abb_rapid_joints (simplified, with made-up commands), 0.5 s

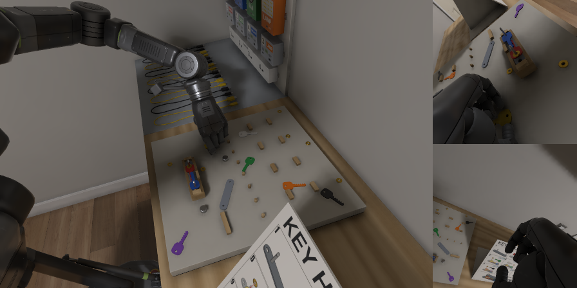R joints 134 7 -68 92 -82 113 -93, 298 46 563, 0 0 -100, 100 0 0, 11, tips 18 29 106, 17 65 108, 6 44 74, -10 40 66, -21 39 60. L joints 42 68 -63 96 104 -50 -60, 395 303 21, 0 0 -100, -32 95 0, 15, tips 17 -26 106, 17 -67 107, 6 -44 74, -10 -40 65, -22 -39 59. Torso joints 378. Base. Camera 472 -204 533, -8 71 -70, 99 -1 -12
T_ROB_R: MoveAbsJ [134.2,7.4,-67.5,91.7,-81.5,113.1,-92.7], v10, fine, tool0;
T_ROB_R: g_MoveTo 11.0;
T_ROB_R: Set_thumb [17.6,28.5,106.4];
T_ROB_R: Set_index [17.4,65.3,107.7];
T_ROB_R: Set_middle [6.1,43.8,74.2];
T_ROB_R: Set_ring [-10.2,40.0,66.3];
T_ROB_R: Set_little [-21.0,39.1,60.0];
T_ROB_L: MoveAbsJ [41.5,67.6,-62.9,96.2,103.7,-50.2,-60.2], v10, fine, tool0;
T_ROB_L: g_MoveTo 14.8;
T_ROB_L: Set_thumb [17.3,-25.8,106.4];
T_ROB_L: Set_index [17.2,-67.3,107.5];
T_ROB_L: Set_middle [6.4,-43.9,74.2];
T_ROB_L: Set_ring [-9.8,-39.9,65.5];
T_ROB_L: Set_little [-21.6,-39.0,59.4];
Set_torso [377.6];
Set_base [0.0,0.0,0.0];

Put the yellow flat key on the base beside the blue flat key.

T_ROB_R: g_MoveTo 11.2;
T_ROB_R: Set_thumb [17.8,27.8,106.5];
T_ROB_R: Set_index [17.3,65.4,107.7];
T_ROB_R: Set_middle [6.1,43.9,74.8];
T_ROB_R: Set_ring [-10.3,40.8,65.9];
T_ROB_R: Set_little [-20.4,38.8,59.9];
T_ROB_L: MoveAbsJ [41.5,67.6,-62.9,96.2,103.6,-50.2,-60.1], v10, fine, tool0;
T_ROB_L: g_MoveTo 7.9;
T_ROB_L: Set_thumb [17.3,-30.7,106.4];
T_ROB_L: Set_index [17.3,-63.7,108.3];
T_ROB_L: Set_middle [6.3,-43.9,74.3];
T_ROB_L: Set_ring [-9.8,-39.9,65.6];
T_ROB_L: Set_little [-20.8,-39.1,59.1];
Set_base [0.0,-0.1,0.0];
